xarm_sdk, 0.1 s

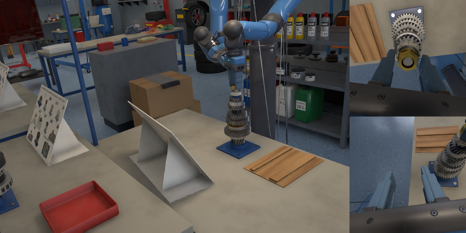R 488 -76 335, 29 71 -64, 92 -38 0, 45. L 670 -33 300, 0 1 -100, -79 -61 0, 43. Base. Camera 1940 200 695, -86 -35 -37, -34 94 -11
right.set_servo_cartesian([487.9, -75.7, 334.8, -180.0, -50.0, 67.4])
right.set_gripper_position(411)
left.set_servo_cartesian([670.3, -32.6, 300.0, -179.9, 0.3, -52.6])
left.set_gripper_position(387)
base.move(0.0, 0.0, 0.0)

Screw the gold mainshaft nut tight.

right.set_servo_cartesian([487.9, -75.7, 334.8, -180.1, -50.0, 67.4])
left.set_servo_cartesian([669.9, -32.9, 299.7, -179.9, 0.3, -52.6])
left.set_gripper_position(179)
base.move(-0.1, 0.0, 0.0)
